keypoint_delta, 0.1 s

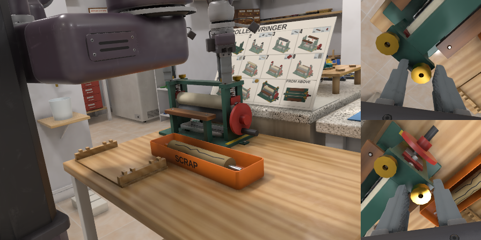R 117 121 878, 0 100 0, 7 0 -100, 36. L -49 121 1067, -1 100 0, -24 -1 -97, 36. Base. Camera 324, -3 26 97, 99 10 0

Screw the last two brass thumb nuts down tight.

R500500499477499494522500507 L500499501524501498477501499 B500500500
